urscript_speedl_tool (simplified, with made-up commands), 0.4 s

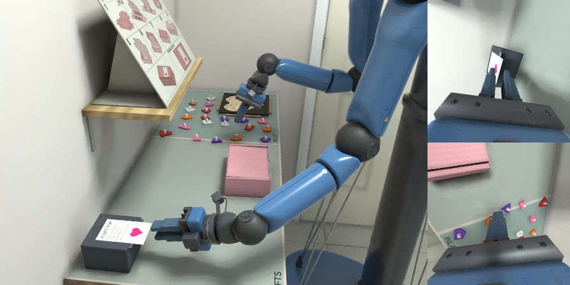R 91 586 1298, -42 91 3, -90 -42 8, 0. L -125 620 730, -93 26 26, 28 96 4, 18. Base. Camera 704, 0 47 88, 100 -1 0

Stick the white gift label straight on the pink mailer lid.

right: speedl(in_tool([0.000, 0.000, 0.000, 0.00, 0.00, 0.00]), a=5)
right: rq_move(255)
left: speedl(in_tool([-0.016, 0.004, 0.001, 0.11, -0.24, 0.15]), a=5)
left: rq_move(206)
set_base([0.000, 0.000, 0.000])
